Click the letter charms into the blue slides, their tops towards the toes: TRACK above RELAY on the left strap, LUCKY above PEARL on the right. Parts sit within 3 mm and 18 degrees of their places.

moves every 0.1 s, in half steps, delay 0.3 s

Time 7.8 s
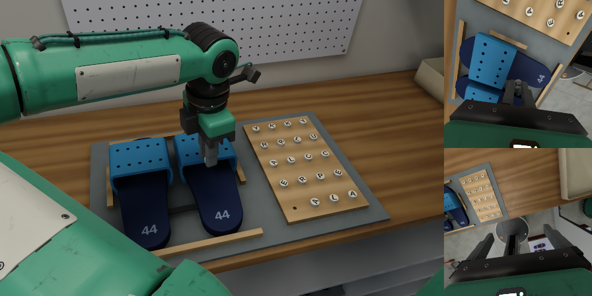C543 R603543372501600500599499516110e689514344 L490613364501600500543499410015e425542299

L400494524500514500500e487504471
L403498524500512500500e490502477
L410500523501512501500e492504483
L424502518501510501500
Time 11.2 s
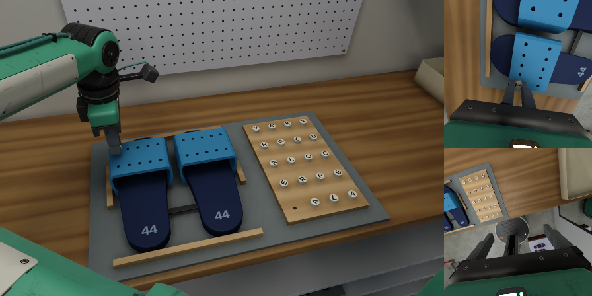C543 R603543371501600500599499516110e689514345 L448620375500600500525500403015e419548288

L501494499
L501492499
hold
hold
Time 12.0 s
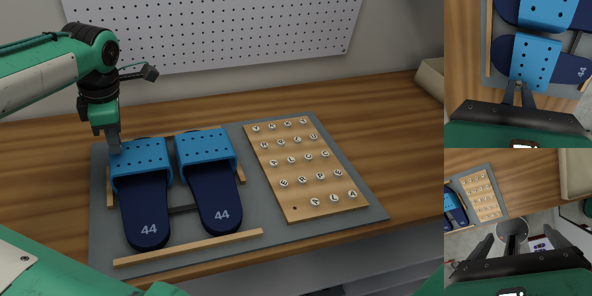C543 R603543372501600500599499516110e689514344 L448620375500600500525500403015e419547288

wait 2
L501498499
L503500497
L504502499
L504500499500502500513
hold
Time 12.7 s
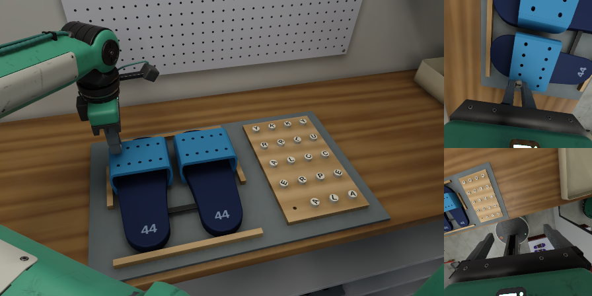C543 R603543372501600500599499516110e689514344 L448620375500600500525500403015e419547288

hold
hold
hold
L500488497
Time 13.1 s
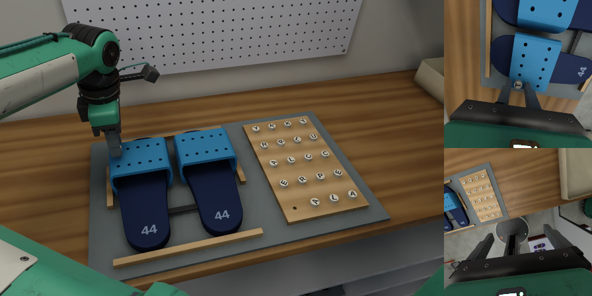C543 R603543372501600500599499516110e689514344 L448620375500600500524500403028e419548288

L504476499
L522468504
L546468509499498501500
L574472516e519484542
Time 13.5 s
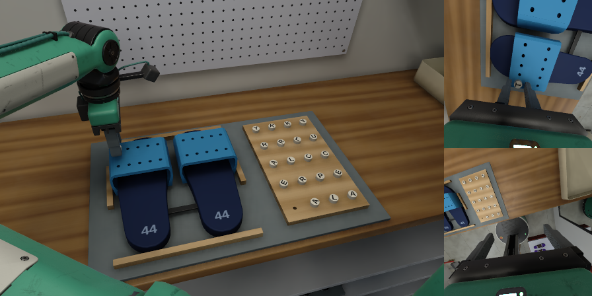C543 R603543372501600500599499516110e689514344 L448619375500600500524500403028e419547288

L594478522e529480558
L607484524e534480564
L608488526e540486570
L611494526e544490571
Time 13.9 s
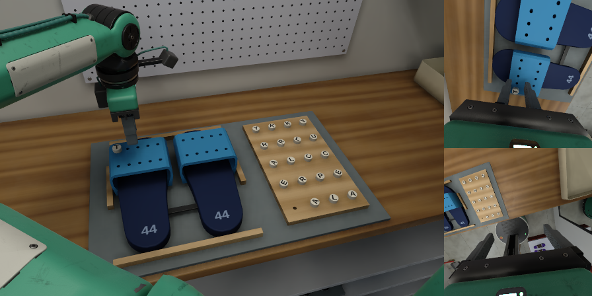C543 R603543372501600500599499516110e689514344 L459613378500600499525499403028e421545292

L609498524e549496574
L609504524501498499500e552496572
L611508526e559496573
L608514526
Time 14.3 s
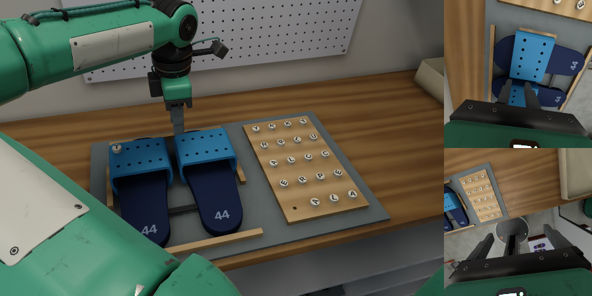C543 R603543372501600500599499516110e689514344 L484611384500600499525499403028e432541310

L605518526
L602530526
L595540524501498501500e568520562
L583554519e568522557
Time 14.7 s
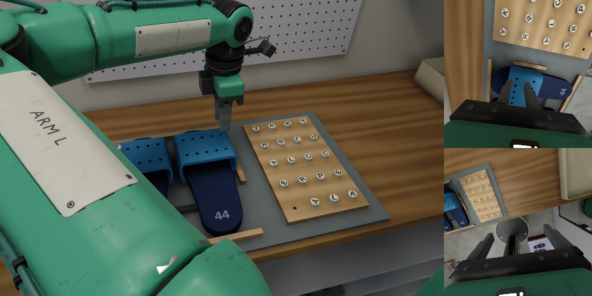C543 R603543372501600500599499516110e689514344 L504614389500600499526499404028e441541321

L567560514
L541560509
L518550505
L504536499
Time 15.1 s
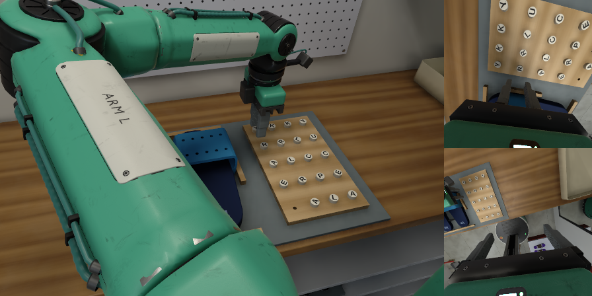C543 R604543372501600500599499516110e689514344 L523624394499600499527500404028e455544333

L500522497
L499510499501500499500
hold
L500500497
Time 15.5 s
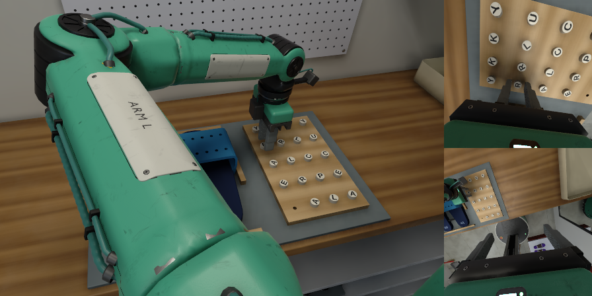C543 R603543372501600500599499516110e689514344 L527634395499600500527500404028e460551338

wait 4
L497498497
hold
hold
hold
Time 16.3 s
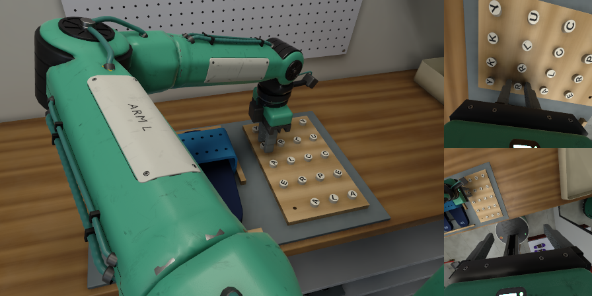C543 R603543372501600500599499516110e689514344 L527635395500600500527500404028e460552337

hold
hold
hold
L497500497
L494500497500500500472
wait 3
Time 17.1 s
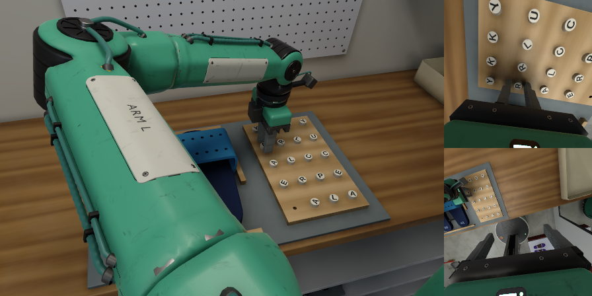C543 R603543372501600500599499516110e689514344 L527635395500600500527500404017e459552337

L500496497
L500488497
L499476499
L494458497e496476496
L490440495e493466493
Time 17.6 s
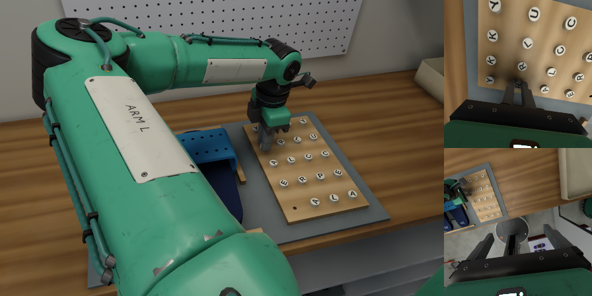C543 R603543372501600500599499516110e689514344 L527634395500600500527500404015e459551337

L472428490e477466481
L453428484e463466469
L430436480
L415446475
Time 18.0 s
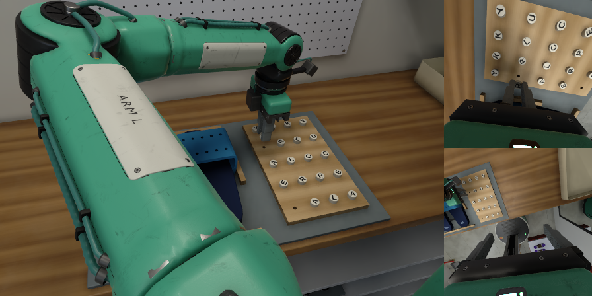C543 R603543372501600500599499516110e689514344 L525625395500600500527500404015e458547336

L403460475
L401470472499502501500e442494442
L401480472e447496443
L401486472500502500500e447498437
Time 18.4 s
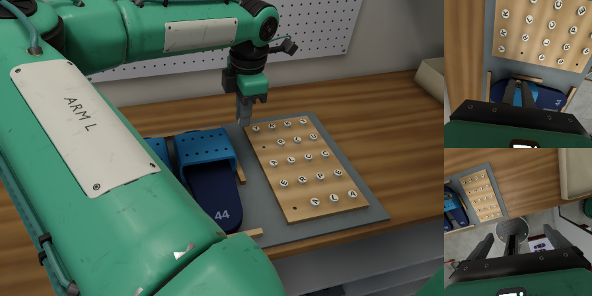C543 R603543372501600500599499516110e689514344 L510613391500600500527500404015e447541327

L399494473e452506438
L399496473e456510440
L401504472e460514442
L401508472e464514443
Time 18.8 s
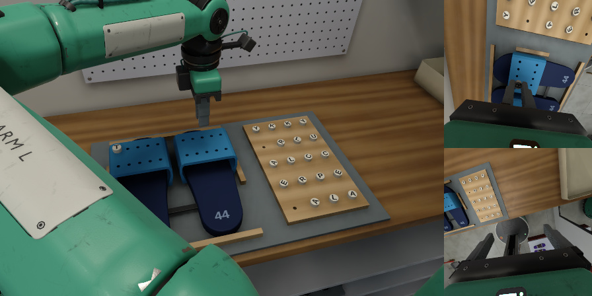C543 R603543372501600500599499516110e689514344 L486609385500600500526500403015e432540310

L406512475e471514451
L415514475500502500500
L433516480
L451514485
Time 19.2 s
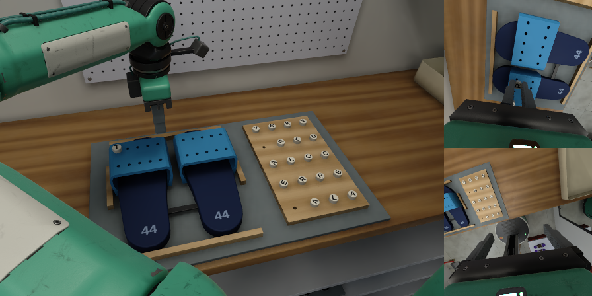C543 R603543372501600500599499516110e689514344 L465611379500600500526500403015e424543297

L471512492
L485508495
L494506497
hold
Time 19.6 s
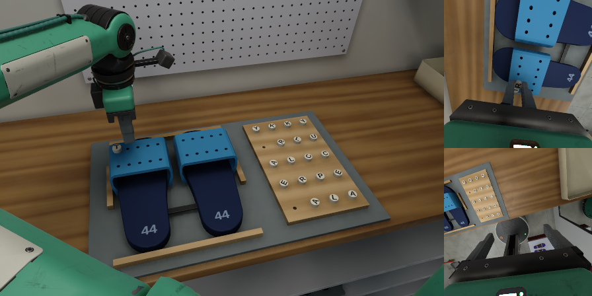C543 R603543372501600500599499516110e689514344 L454614376500600500525500403015e420545291

hold
hold
hold
hold
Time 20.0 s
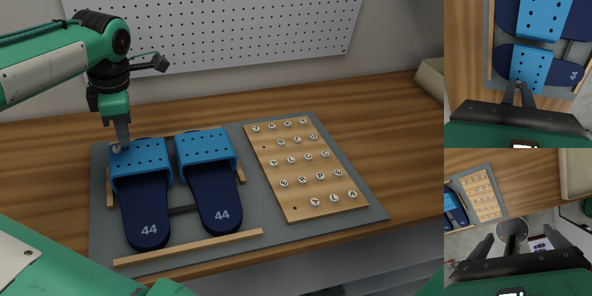C543 R603543372501600500599499516110e689514344 L453615376500600500525500403015e420546290

L504498499
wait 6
L501506499
L501516499
L501522499
L501520499
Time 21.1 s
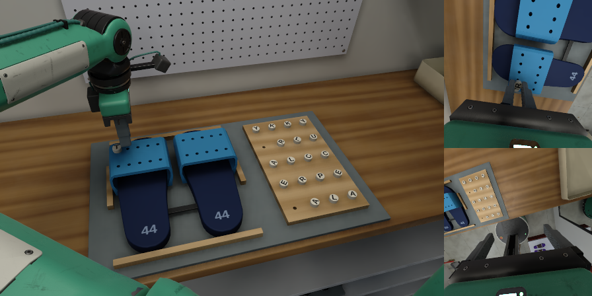C543 R603543372501600500599499516110e689514344 L453615376500600500525500403015e420546290

L500512497
hold
hold
L501512499
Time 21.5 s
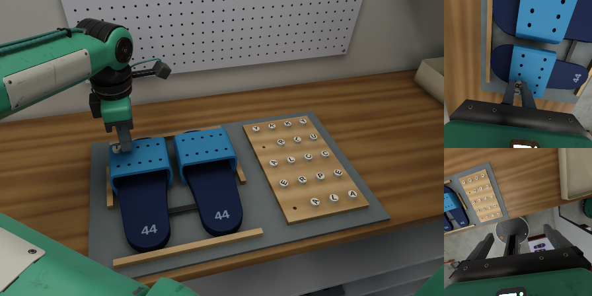C543 R603543372501600500599499516110e689514344 L453620376500600500525500403015e420548291

L501522499e504504510
L501524499e504504510
Le503502506
L502508496
